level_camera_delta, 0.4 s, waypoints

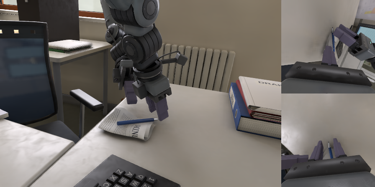R 68 254 531, 29 92 28, 51 10 -86, 36. L -8 248 586, 22 52 -83, 13 -86 -50, 0. Base. Camera 291, 3 36 93, 100 -7 0

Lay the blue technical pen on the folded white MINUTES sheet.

R502493505497501510521 L500500500 B500500500
